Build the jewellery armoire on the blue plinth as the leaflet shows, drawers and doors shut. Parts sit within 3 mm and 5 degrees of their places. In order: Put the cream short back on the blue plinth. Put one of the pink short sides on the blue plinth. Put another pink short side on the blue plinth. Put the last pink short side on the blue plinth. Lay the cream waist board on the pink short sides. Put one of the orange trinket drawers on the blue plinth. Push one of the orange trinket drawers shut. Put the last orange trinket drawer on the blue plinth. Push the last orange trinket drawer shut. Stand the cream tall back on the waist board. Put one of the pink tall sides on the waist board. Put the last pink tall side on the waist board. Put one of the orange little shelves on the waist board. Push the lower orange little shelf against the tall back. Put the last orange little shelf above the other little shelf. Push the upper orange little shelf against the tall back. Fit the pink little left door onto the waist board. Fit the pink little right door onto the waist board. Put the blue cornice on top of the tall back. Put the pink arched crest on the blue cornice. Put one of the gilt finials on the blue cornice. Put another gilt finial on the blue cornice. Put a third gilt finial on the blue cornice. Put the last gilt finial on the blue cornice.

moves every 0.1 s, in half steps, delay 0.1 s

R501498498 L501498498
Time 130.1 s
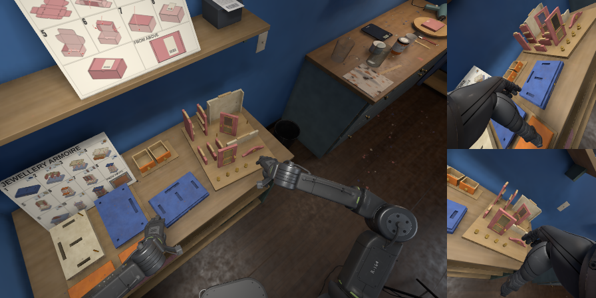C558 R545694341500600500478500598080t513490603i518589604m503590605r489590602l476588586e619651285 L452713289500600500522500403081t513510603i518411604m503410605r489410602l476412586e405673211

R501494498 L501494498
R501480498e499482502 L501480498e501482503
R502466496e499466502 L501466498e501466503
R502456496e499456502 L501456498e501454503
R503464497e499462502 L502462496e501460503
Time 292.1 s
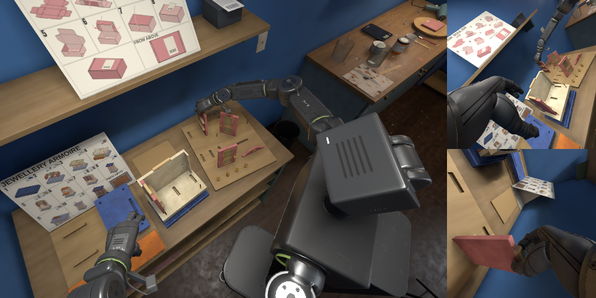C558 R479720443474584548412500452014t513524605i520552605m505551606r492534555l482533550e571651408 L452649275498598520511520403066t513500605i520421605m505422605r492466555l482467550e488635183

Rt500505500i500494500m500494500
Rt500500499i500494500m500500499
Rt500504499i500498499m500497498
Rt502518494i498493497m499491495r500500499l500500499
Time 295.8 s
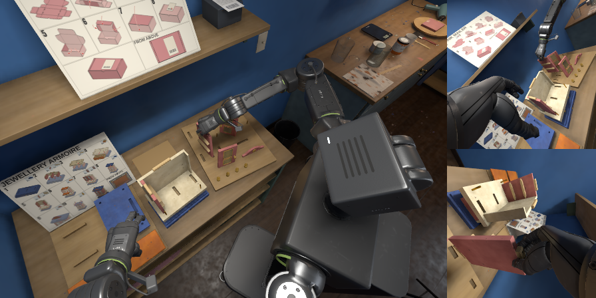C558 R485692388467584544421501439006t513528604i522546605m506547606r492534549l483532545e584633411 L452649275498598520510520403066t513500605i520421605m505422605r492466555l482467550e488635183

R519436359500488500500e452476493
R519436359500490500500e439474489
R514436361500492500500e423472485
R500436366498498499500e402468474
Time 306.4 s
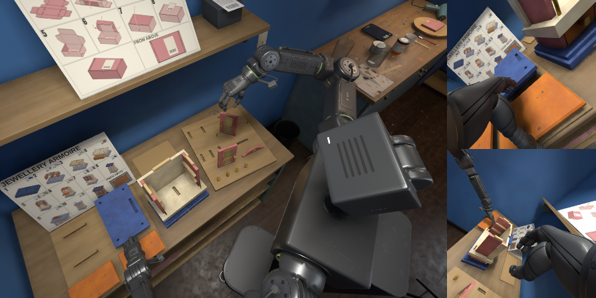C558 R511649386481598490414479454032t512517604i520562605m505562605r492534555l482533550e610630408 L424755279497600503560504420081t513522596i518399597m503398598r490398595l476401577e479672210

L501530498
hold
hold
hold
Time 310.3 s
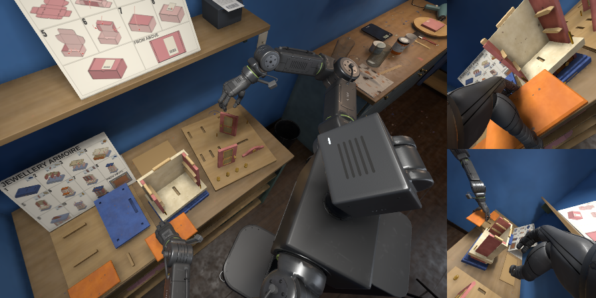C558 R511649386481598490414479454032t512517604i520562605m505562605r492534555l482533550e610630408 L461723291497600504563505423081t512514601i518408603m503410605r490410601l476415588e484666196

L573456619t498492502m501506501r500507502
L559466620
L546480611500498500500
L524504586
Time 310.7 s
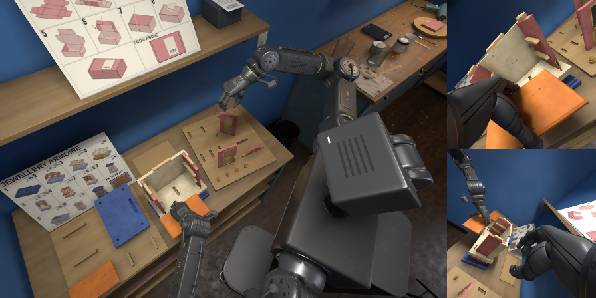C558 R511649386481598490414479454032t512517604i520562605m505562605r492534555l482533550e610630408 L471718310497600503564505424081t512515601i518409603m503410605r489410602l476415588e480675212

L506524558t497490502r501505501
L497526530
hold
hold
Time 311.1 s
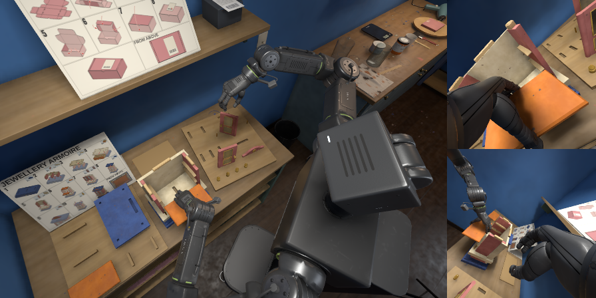C558 R511649386481598490414479454032t512517604i520562605m505562605r492534555l482533550e610630408 L473721320497600503565504424081t512515601i518409603m503410605r490410601l476415588e479681225

hold
L501500498
hold
L501498498503500499500
L502498496507500494500t498492502i500508503r500507502
L500496496514498489500
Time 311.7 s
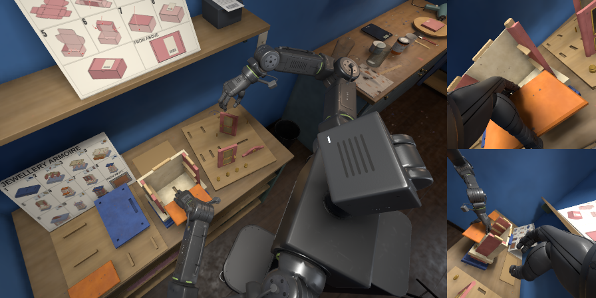C558 R511649386481598490414479454032t512517604i520562605m505562605r492534555l482533550e610630408 L473721320497600503565505424081t512514601i518409603m503410605r490410601l476415588e479681225

L501496494517498486500
L499496493517498486500
L500496496513500491500
hold
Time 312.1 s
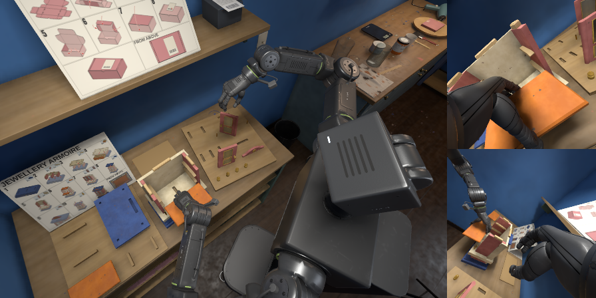C558 R511649386481598490414479454032t512517604i520562605m505562605r492534555l482533550e610630408 L473721320503599511566506425081t512515601i518409604m503410606r489410602l476415588e480681222

L501498498503500497500
hold
hold
hold
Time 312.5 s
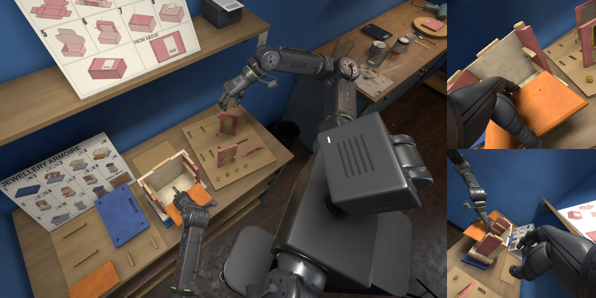C558 R511649386481598490414479454032t512517604i520562605m505562605r492534555l482533550e610630408 L473721320506599514566507425081t512515601i518409604m503410606r489410602l476415588e481681220

hold
hold
L502500496
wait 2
L490498507e491492509
L481498518500502500500
L471498530
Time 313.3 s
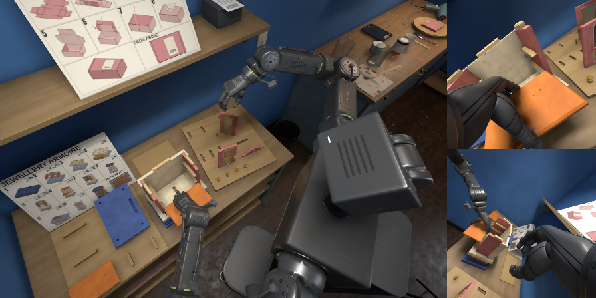C558 R511649386481598490414479454032t512517604i520562605m505562605r492534555l482533550e610630408 L472721320505599514566507425081t512515601i518409604m503410606r489410602l476415588e480681220

L465498539
L460498543
L461498546
L461498546
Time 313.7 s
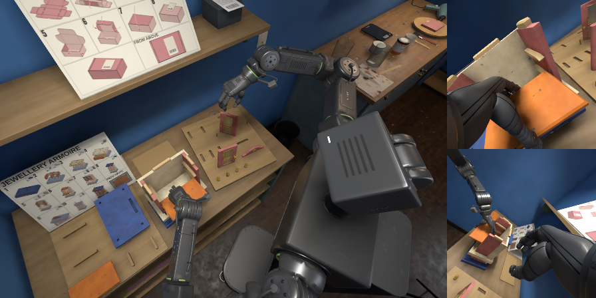C558 R511649386481598490414479454032t512517604i520562605m505562605r492534555l482533550e610630408 L467721326506599514565506425081t512515601i518409604m503410606r489410602l476415588e478680226

R502498496 L463498542
L465502537
L473506529
L483506518
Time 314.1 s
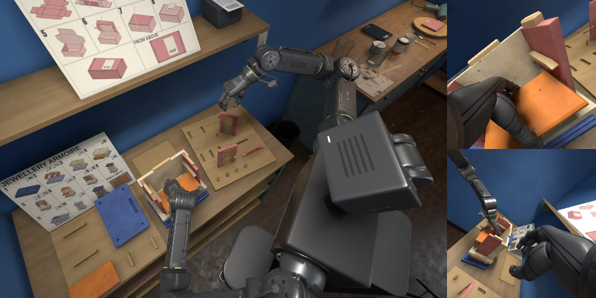C558 R511649386481598490414479454032t512517604i520562605m505562605r492534555l482533550e610630408 L461722333506599513565506425081t512515601i518409604m503410606r489410602l476415588e477680233

Li499507502r501506502
hold
hold
Lr501505501
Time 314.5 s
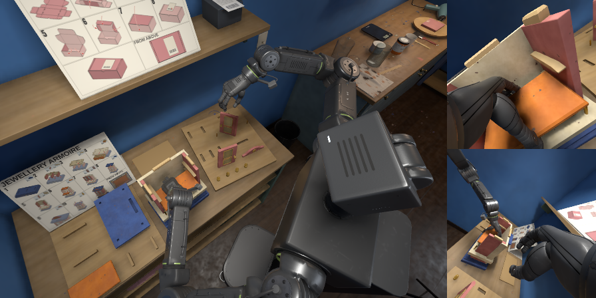C558 R511649386481598490414479454032t512517604i520562605m505562605r492534555l482533550e610630408 L459722335506599514565507425081t512515601i518409604m503410606r490410602l476415588e476680236

hold
Lt498494501i500504501m500504500r501504501
Lt499498500i500501500m500501500r500501501
Lt500501500i500499500m500499500r500499500
Lt500501499i500498499m500498499r500499499l500498499
Lt500501499i500497499m500498499r500498499l500497498
Lt500501498i500497498m500497498r500497498l500497498
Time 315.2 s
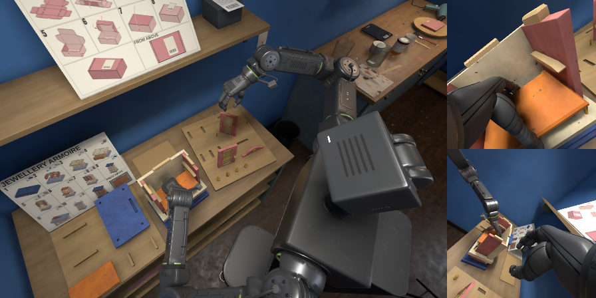C558 R511649386481598490414479454032t512517604i520562605m505562605r492534555l482533550e610630408 L459722335506599514565507425081t512518600i518408603m503409605r490409602l476414587e477680236

Lt500504497i500492495m500493496r500493496l500495496
Lt500507496i500488492m500491494r500493495l500490493
Lt500504498i500492494r500492495l500491493
Li500495496m500496497l500494495
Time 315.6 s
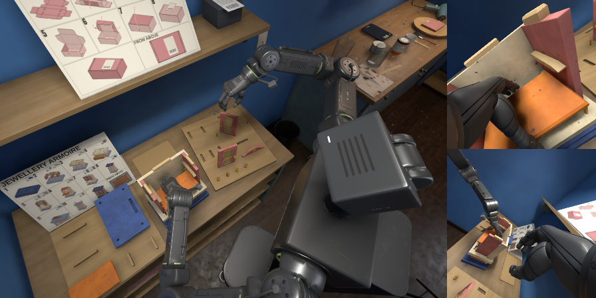C558 R511649386481598490414479454032t512517604i520562605m505562605r492534555l482533550e610630408 L459722335506599514565507425081t512523596i518401600m503401600r490402597l476406581e477680236

Ll500498498
hold
Ll500497497
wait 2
L502492496509498509500
L503486495516498518500
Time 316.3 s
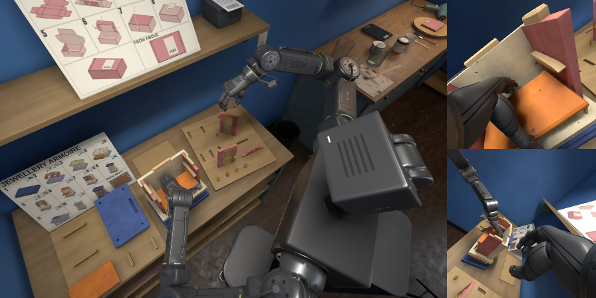C558 R511649386481598490414479454032t512517604i520562605m505562605r492534555l482533550e610630408 L459722335506599514565507425081t512523596i518398597m503398598r490398595l477403579e477680236

L504480491524498529500
L505476489526498534500
L506474487530496536500e529528461
L508474488530496536500e533530462
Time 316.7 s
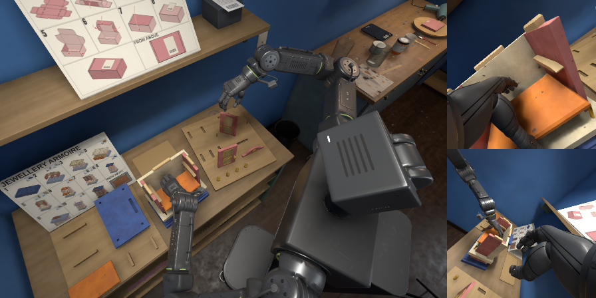C558 R511649386481598490414479454032t512517604i520562605m505562605r492534555l482533550e610630408 L459720335494597524564522427081t512523596i518398597m503398598r490398595l477403579e479683231

L509476486532496537500e538534465
L510478487531496538500e544538467
L510478487531496538500e549540470
L509478491529496538500
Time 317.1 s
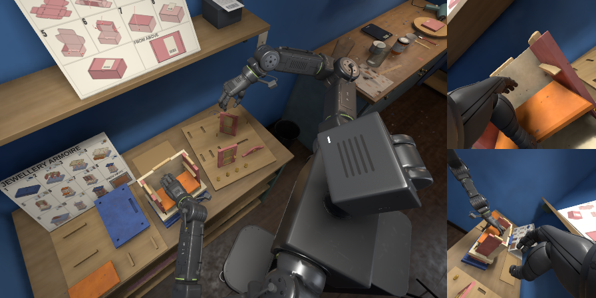C558 R511649386481598490414479454032t512517604i520562605m505562605r492534555l482533550e610630408 L459716334475589538559545434081t512523596i518398597m503398598r490398595l477403579e485688226

L505482494528498535500
L500484500523498531500
L492490507517498521500
L486494516
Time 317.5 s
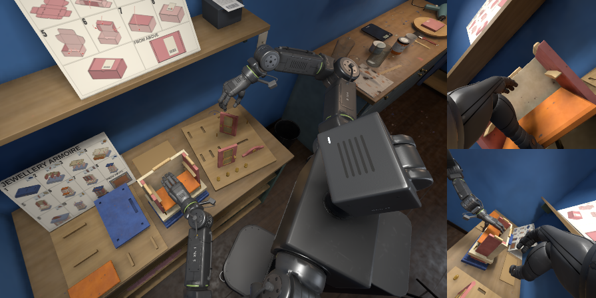C558 R511649386481598490414479454032t512517604i520562605m505562605r492534555l482533550e610630408 L459712334458576550550565443081t512523596i518398597m503398598r490398595l477403579e492694222

L482496520t500499500
L482500520
L487498514
hold
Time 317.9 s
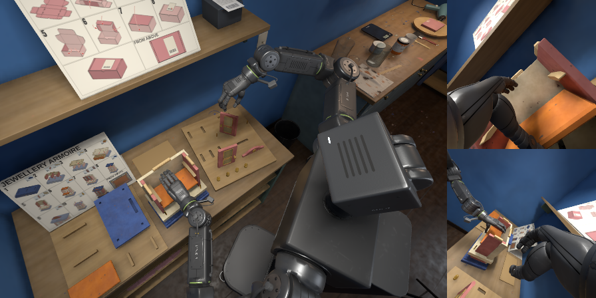C558 R511649386481598490414479454032t512517604i520562605m505562605r492534555l482533550e610630408 L457711337455572553547570446081t512523596i518398597m503398598r490398595l477403579e494696225

L501498498
L505500494
L510500487
L512500484
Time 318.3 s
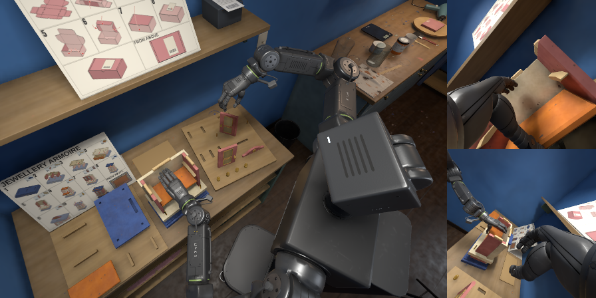C558 R511649386481598490414479454032t512517604i520562605m505562605r492534555l482533550e610630408 L456711338454572553547570446081t512522596i518398597m503398598r490398595l477403579e493696226

L511498485
hold
hold
hold
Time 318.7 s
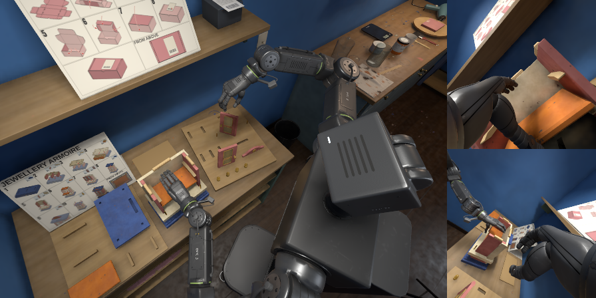C558 R511649386481598490414479454032t512517604i520562605m505562605r492534555l482533550e610630408 L458712336454572553547570446081t512522596i518398597m503398598r490398595l477403579e494696224

hold
L504474491
L505446480
L500420458495498496500e459454466
L490410436492496490500e446434449
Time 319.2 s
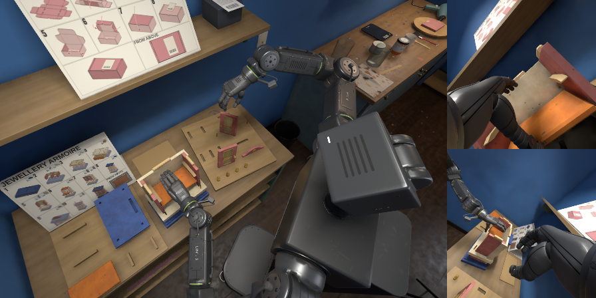C558 R511649386481598490414479454032t512517604i520562605m505562605r492534555l482533550e610630408 L458709335454572553547570446081t512522596i518398597m503398598r490398595l477403579e493695223

L477420410483494484500
L464436391480492477500
L457456379476492476500
L452470374475492473500
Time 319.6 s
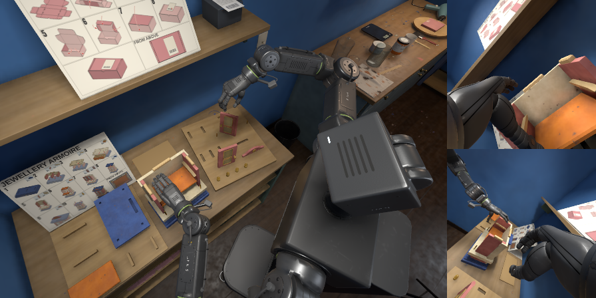C558 R511649386481598490414479454032t512517604i520562605m505562605r492534555l482533550e610630408 L455697323458578547553563443081t512522596i518398597m503398598r490398595l477403579e486684214

L451488372475492473500
L449506373475490473500
L451530376475490473500e511410424
L451548383476490476500
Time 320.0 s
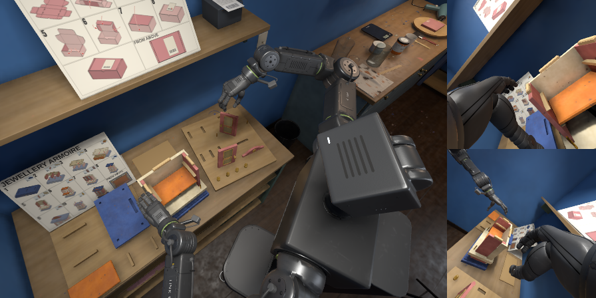C558 R511649386481598490414479454032t512517604i520562605m505562605r492534555l482533550e610630408 L448694304469589534564546438081t512522596i518398597m503398598r490398595l477403579e484668199

L454566389478492477500
L457578397480492477500
L459588402481492480500
L462594405481492480500
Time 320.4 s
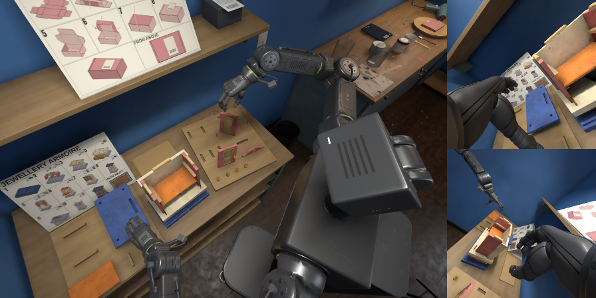C558 R511649386481598490414479454032t512517604i520562605m505562605r492534555l482533550e610630408 L440703286479596521571530437081t512522596i518398597m503398598r490398595l477403579e486658189

L463600408480492482500
L464600411482492483500
L466600416482494483500
L471598425485494484500
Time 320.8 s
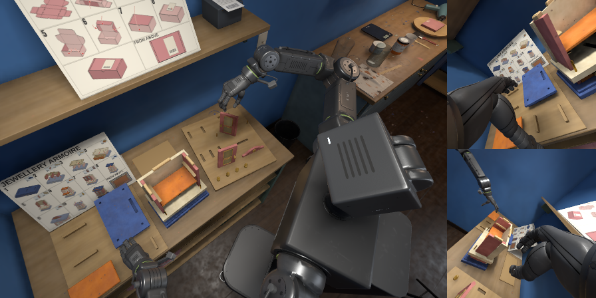C558 R511649386481598490414479454032t512517604i520562605m505562605r492534555l482533550e610630408 L434719271489599511576515437081t512522596i518398597m503398598r490398595l477403579e488657187

L479590444488496488500
L490578465
L497552483
hold
